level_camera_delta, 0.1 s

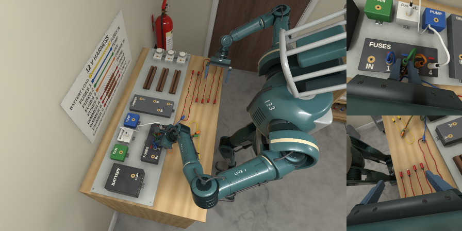R 255 869 791, -17 79 -60, -96 2 30, 110. L -68 955 442, -54 82 18, 30 -1 95, 20. Base. Camera 1019, 1 85 53, 100 -1 0

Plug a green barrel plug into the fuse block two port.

R500500500 L500501500500500500506 B500500500
